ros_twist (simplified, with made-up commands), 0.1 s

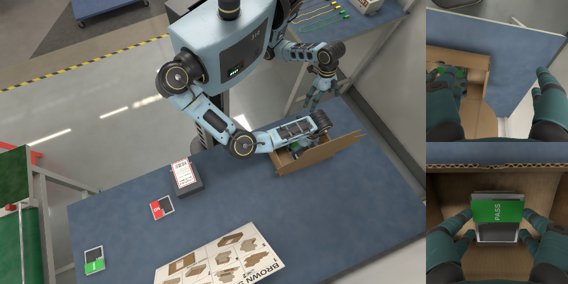R 411 88 856, -1 -1 -100, 36 93 -1, 71, tips 19 -43 131, 19 45 131, -19 44 131, -19 -43 131. L 341 256 966, 27 -3 -96, 18 98 1, 112, tips 19 66 132, 19 -66 131, -19 -66 131, -19 66 131. Base. Camera 482 -403 1811, -34 22 -92, 67 74 -7

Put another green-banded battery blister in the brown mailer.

right_twist: {linear: {x: 0.003, y: 0.001, z: -0.029}, angular: {x: 0.00, y: 0.00, z: 0.00}}
right_gripper: {position: 0.056}
right_thumb: {thumb_x: 0.000, thumb_y: 0.000, thumb_z: 0.000}
right_index: {index_x: 0.000, index_y: 0.000, index_z: 0.000}
right_middle: {middle_x: 0.000, middle_y: 0.000, middle_z: 0.000}
right_ring: {ring_x: 0.000, ring_y: 0.000, ring_z: 0.000}
left_twist: {linear: {x: 0.000, y: 0.000, z: 0.000}, angular: {x: 0.00, y: 0.00, z: 0.00}}
left_gripper: {position: 0.112}
left_thumb: {thumb_x: 0.000, thumb_y: 0.000, thumb_z: 0.000}
left_index: {index_x: 0.000, index_y: 0.000, index_z: 0.000}
left_middle: {middle_x: 0.000, middle_y: 0.000, middle_z: 0.000}
left_ring: {ring_x: 0.000, ring_y: 0.000, ring_z: 0.000}
cmd_vel: {linear: {x: 0.000, y: 0.000}, angular: {z: 0.00}}
